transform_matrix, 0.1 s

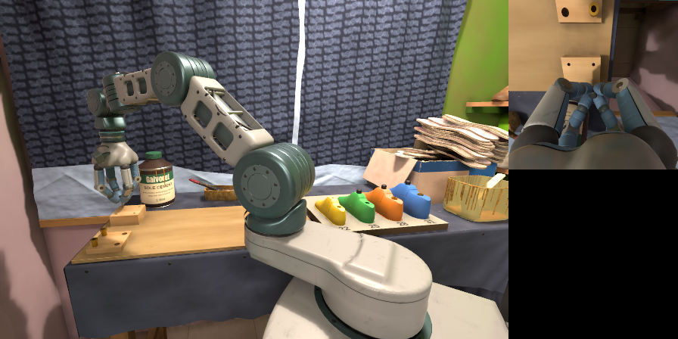R 717 2 75, 0 0 -100, 100 -7 0, 8, tips 0 -14 157, 14 0 157, 0 13 157, -13 0 158. Base. Camera 55 339 324, 51 -82 -25, -85 -53 1
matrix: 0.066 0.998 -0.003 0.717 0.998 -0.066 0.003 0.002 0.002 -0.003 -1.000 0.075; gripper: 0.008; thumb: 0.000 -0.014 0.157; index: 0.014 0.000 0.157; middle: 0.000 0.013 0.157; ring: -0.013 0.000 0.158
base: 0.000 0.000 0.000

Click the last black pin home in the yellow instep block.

gripper: 0.000; thumb: 0.000 0.005 0.145; index: -0.017 0.000 0.136; middle: 0.000 -0.019 0.135; ring: 0.019 0.000 0.135
